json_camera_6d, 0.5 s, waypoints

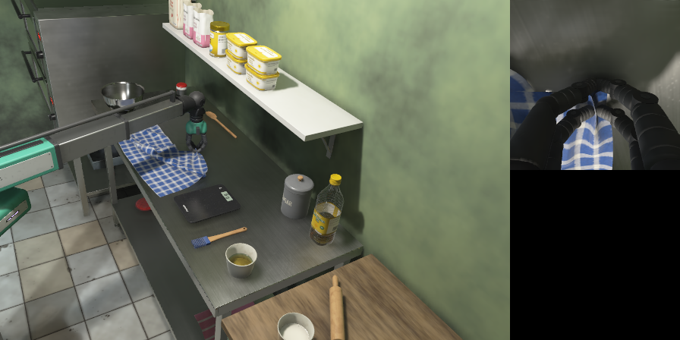R -271 -99 1925, -9 81 57, 96 -8 27, 0, tips 18 -3 147, 18 7 147, -18 8 145, -18 -7 146. Camera 1039, 9 -82 -56
{"arm": {"position": [-0.271, -0.099, 1.925], "rotation": [-0.265, -0.574, 0.775, 0.960, -0.082, 0.267], "gripper": 0.000, "thumb": [0.018, -0.003, 0.147], "index": [0.018, 0.007, 0.147], "middle": [-0.018, 0.008, 0.145], "ring": [-0.018, -0.007, 0.146]}}

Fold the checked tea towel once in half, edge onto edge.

{"arm": {"position": [-0.275, -0.098, 1.898], "rotation": [-0.341, -0.756, 0.559, 0.940, -0.270, 0.208], "gripper": 0.000, "thumb": [0.019, 0.012, 0.138], "index": [0.018, -0.015, 0.135], "middle": [-0.018, -0.009, 0.137], "ring": [-0.018, 0.010, 0.137]}}
